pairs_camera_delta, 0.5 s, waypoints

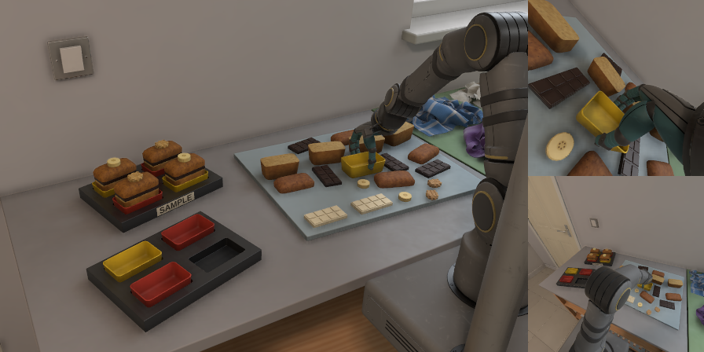R 238 -43 1346, -1 86 51, -40 -47 79, 59, tips 13 3 104, 17 75 105, 3 75 106. Base. Camera 693, 1 -86 -51

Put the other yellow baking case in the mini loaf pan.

position x=+0 y=+1 z=+0 rotation rx=+0.0 ry=+0.0 rz=+0.0 grip=-21 thumb thumb_x=+0 thumb_y=+8 thumb_z=+0 index index_x=+0 index_y=-5 index_z=+0 middle middle_x=+0 middle_y=-5 middle_z=+0 | base forward=+0 left=+0 turn_left=+0.0
